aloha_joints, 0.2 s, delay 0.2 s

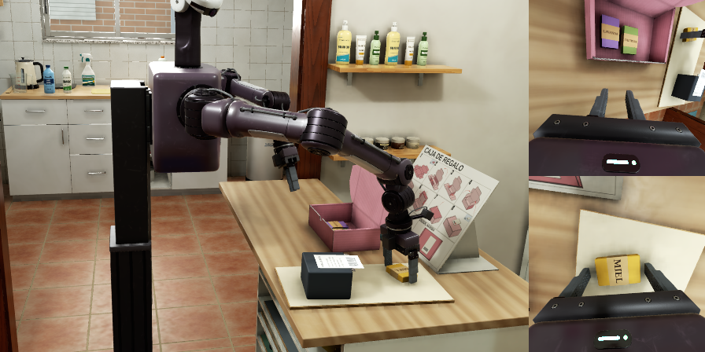R joints 92 41 -120 72 -54 6 -67, 593 -305 901, 15 3 -99, 19 -98 0, 97. L joints 83 59 -92 128 -59 -7 -25, 404 90 1018, 17 -42 -89, -4 -91 42, 31. Torso joints 813. Base. Camera -118 -1623 1583, 23 93 -29, 97 -23 4
[1.457, 1.030, -1.608, 2.238, -1.024, -0.129, -0.429, 0.28, 1.598, 0.718, -2.096, 1.262, -0.942, 0.104, -1.165, 0.89, 0.813, 0.000, 0.000, 0.000]

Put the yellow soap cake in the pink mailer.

[1.457, 1.030, -1.608, 2.237, -1.024, -0.128, -0.429, 0.28, 1.591, 0.712, -2.096, 1.254, -0.938, 0.106, -1.167, 0.64, 0.813, 0.000, 0.000, 0.000]
